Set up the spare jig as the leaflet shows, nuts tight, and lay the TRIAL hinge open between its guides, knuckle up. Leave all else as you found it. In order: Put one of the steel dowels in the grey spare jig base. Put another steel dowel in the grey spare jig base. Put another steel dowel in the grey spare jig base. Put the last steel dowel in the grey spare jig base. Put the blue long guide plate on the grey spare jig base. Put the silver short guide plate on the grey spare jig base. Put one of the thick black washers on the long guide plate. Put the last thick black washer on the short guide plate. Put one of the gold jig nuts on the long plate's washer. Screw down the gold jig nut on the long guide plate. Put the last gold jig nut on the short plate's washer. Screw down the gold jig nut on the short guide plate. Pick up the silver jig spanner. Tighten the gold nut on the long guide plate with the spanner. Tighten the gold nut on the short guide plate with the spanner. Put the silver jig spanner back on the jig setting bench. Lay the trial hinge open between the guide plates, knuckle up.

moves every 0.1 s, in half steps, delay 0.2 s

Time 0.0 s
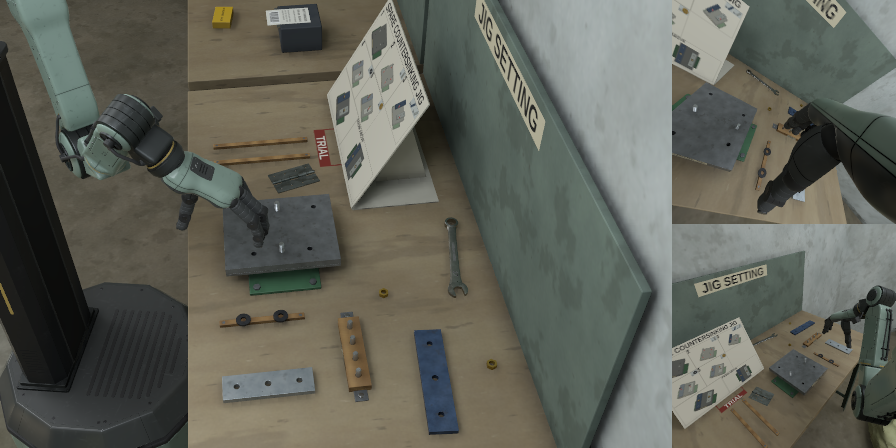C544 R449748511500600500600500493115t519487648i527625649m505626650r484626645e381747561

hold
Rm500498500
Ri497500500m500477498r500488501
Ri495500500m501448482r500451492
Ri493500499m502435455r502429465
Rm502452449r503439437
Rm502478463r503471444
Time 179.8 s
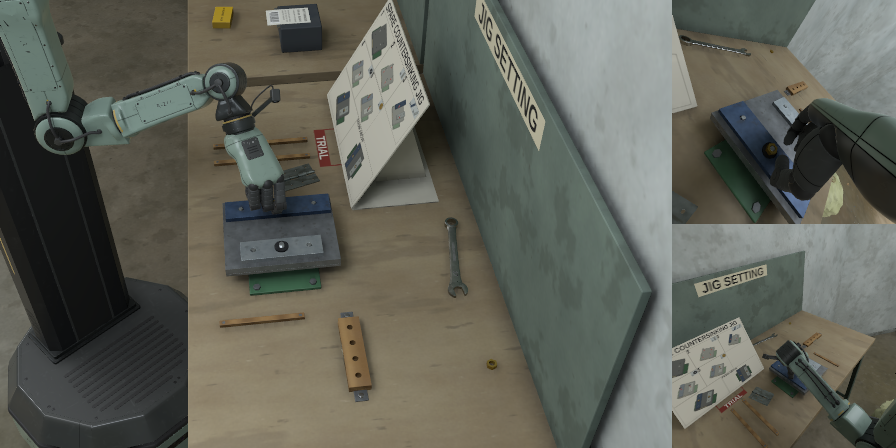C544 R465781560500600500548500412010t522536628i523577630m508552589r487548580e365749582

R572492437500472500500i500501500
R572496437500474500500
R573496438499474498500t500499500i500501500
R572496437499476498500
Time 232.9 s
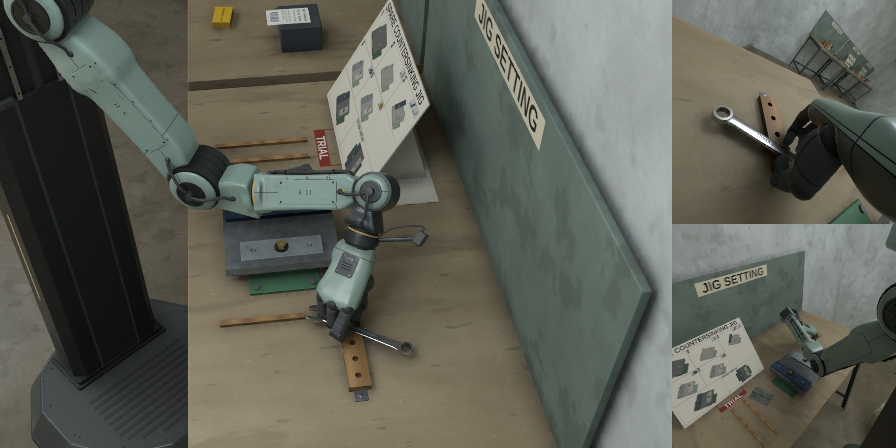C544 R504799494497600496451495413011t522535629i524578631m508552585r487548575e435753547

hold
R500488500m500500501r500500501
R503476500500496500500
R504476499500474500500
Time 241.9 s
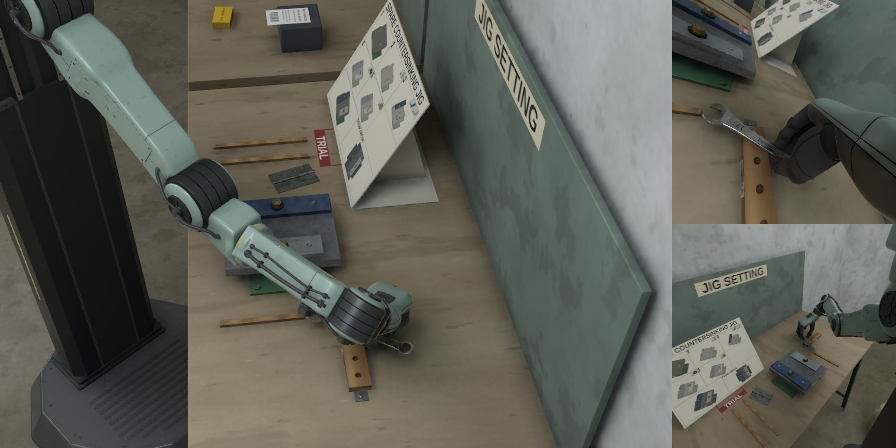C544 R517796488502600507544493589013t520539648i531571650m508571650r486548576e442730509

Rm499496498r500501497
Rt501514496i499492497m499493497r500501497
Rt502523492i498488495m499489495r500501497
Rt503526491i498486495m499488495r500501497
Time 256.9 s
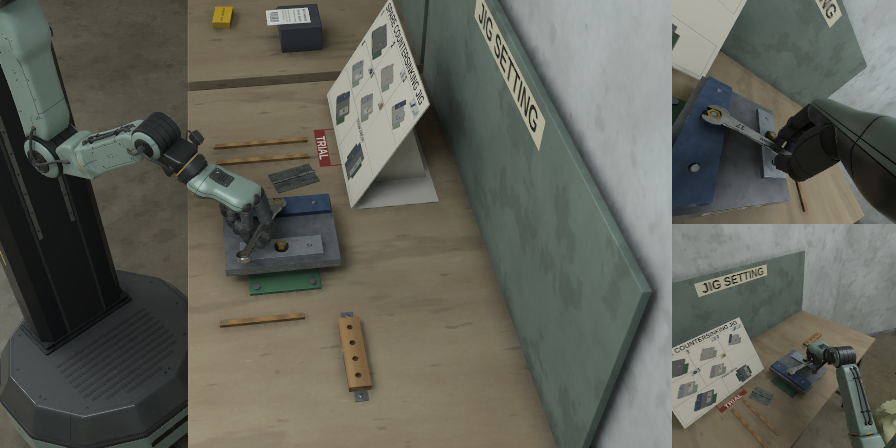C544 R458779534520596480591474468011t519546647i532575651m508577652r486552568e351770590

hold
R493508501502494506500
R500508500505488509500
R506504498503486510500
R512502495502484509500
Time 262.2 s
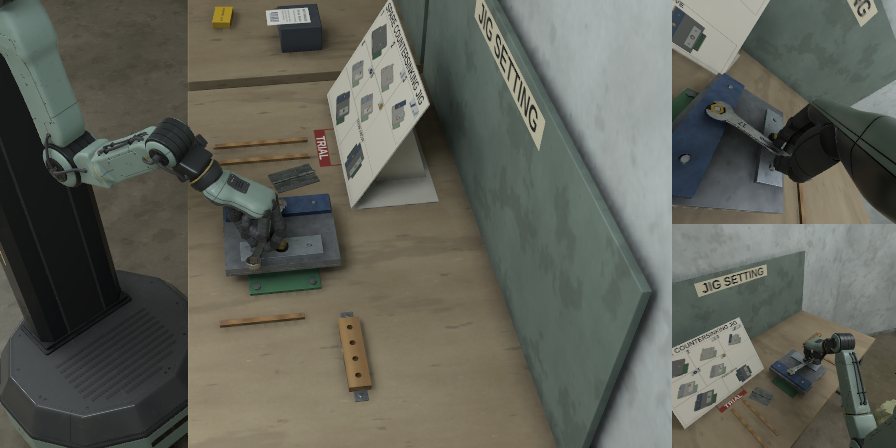C544 R462780532511598486598487485011t519543647i532573651m509573651r486552568e364769582

R500500503499500498500
R494500502498504488500
R487500500497506481500
R489500496498506491500
R496500493500504503500
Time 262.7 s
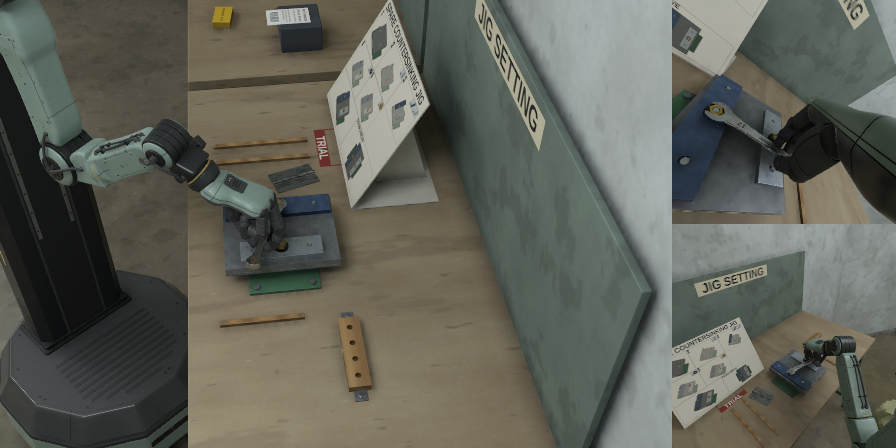C544 R461780533518597485596480482011t519543647i532573651m509573652r486552568e358770585

R501502492500500500500
R501502489498498494500
R497498490499500498500
R497496490501502504500
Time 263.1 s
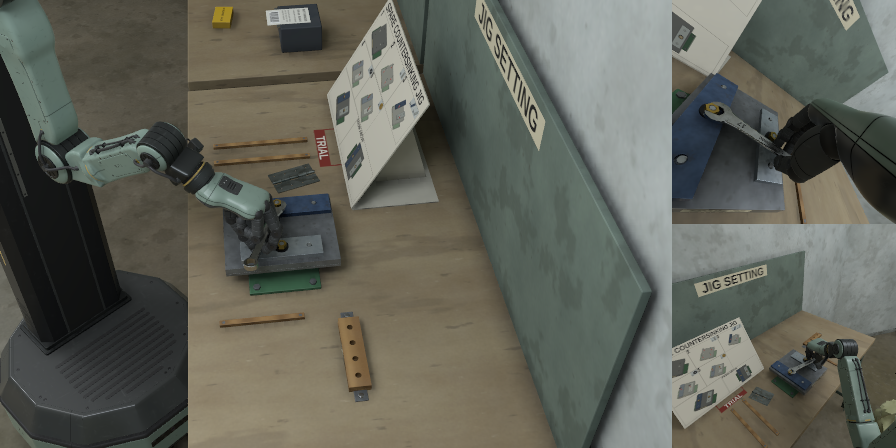C544 R461780531518597484596479481011t519543647i532573651m509573652r486552568e358770585

R501498489501500504500
R504502489500496500500
R502500493
R497498497
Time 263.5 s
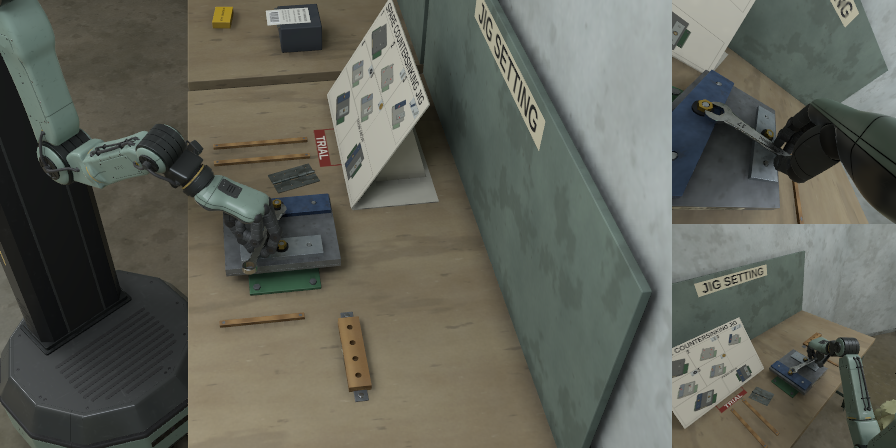C544 R461780528517597484596480481011t519544647i532573651m509574652r486552568e360770583

hold
hold
hold
hold
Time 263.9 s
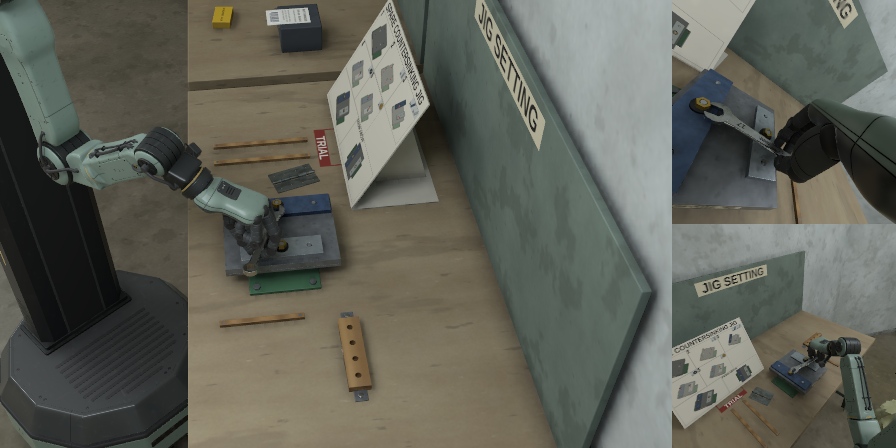C544 R461780528518597484596479481011t519544647i532573651m509574652r486552568e360770583

hold
R500500503
hold
Rt502526489
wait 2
R500488500
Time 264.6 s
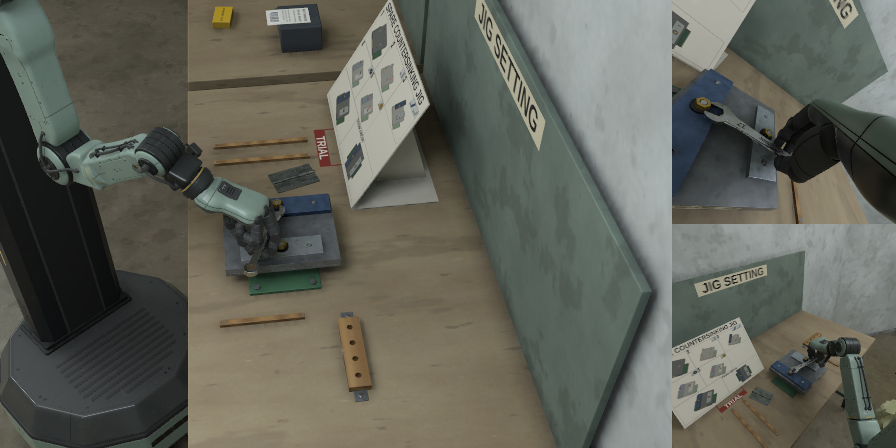C544 R461780528518597484596479481011t519544647i532573651m509574652r486552568e360770583

R499478498
R500474497
R500476497
R499486498
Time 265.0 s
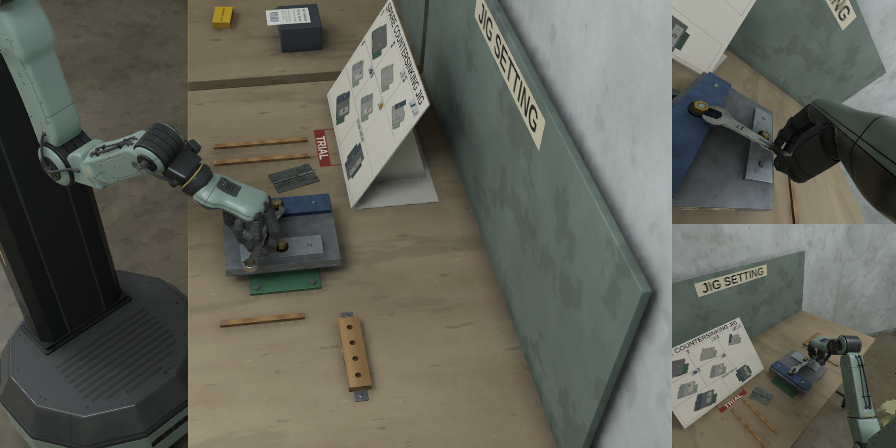C544 R461777528518597484596479481011t519544647i532573651m509574652r486552568e361770582

hold
R500498500m498486494
hold
hold
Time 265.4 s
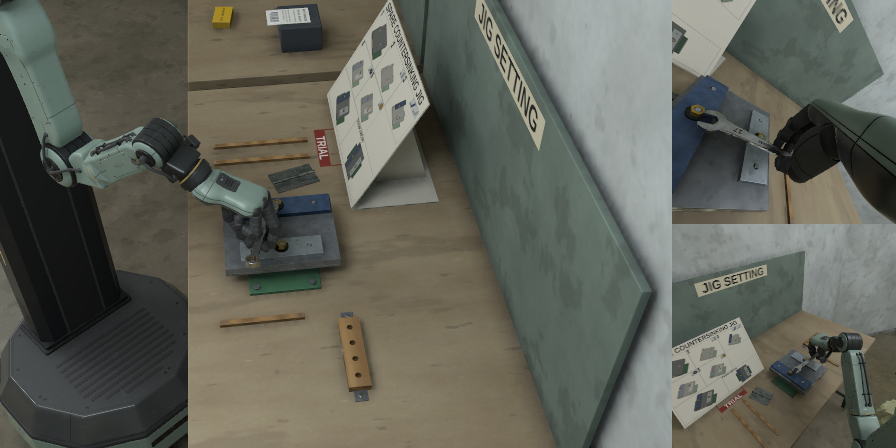C544 R461775528518597484596479481011t517544647i532573651m509575652r486552568e362770582

hold
R499498517503490503500
R498498535505480506500
R500498547508472509500t504525490
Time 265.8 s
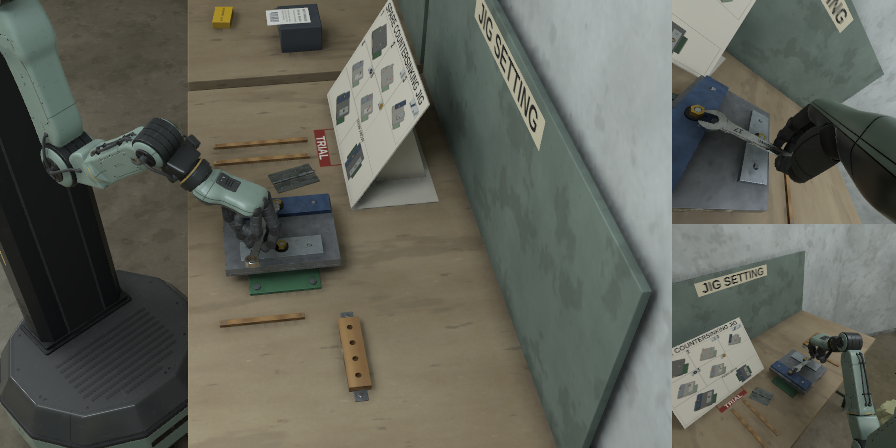C544 R461775529517597486597481484011t517544647i532573651m508575652r486552568e362770581

R501498554512466511500
R500498560512464511500
R500500562510464512500
R500506550508472509500
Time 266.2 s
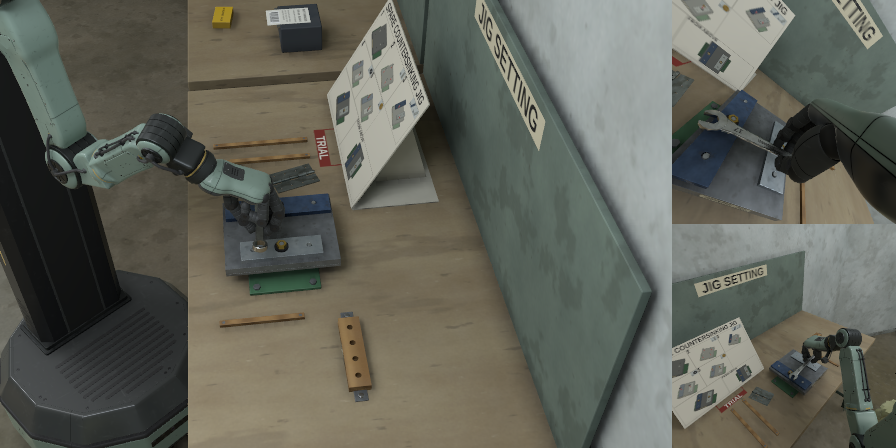C544 R461775541512599495599488507011t517544647i532573651m508575652r486552568e366769579

R500514534508480506500t505526489m500487495
R500518516
R501520504
hold
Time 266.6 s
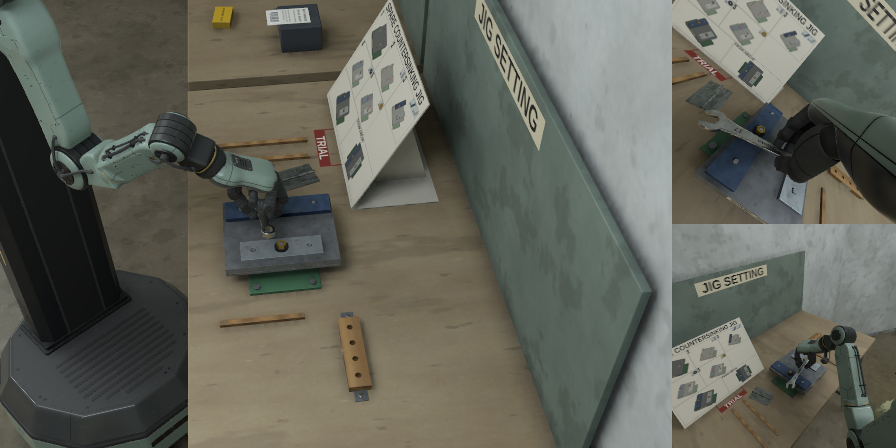C544 R461777550507600501597493522011t518544647i532573651m508575652r486552568e368768578

R498504501
hold
hold
hold
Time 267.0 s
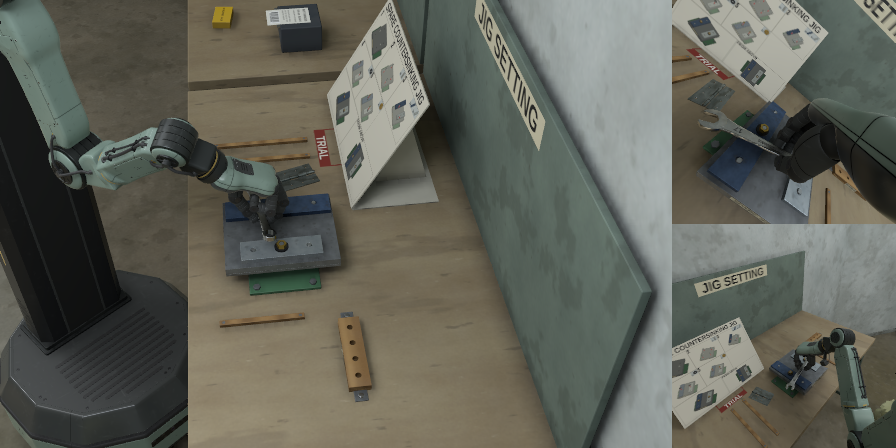C544 R461779550507600502597492522011t518544647i532573651m509575652r486552568e367769579

hold
R499498498
hold
hold
R502498499
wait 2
R497510503498508501500
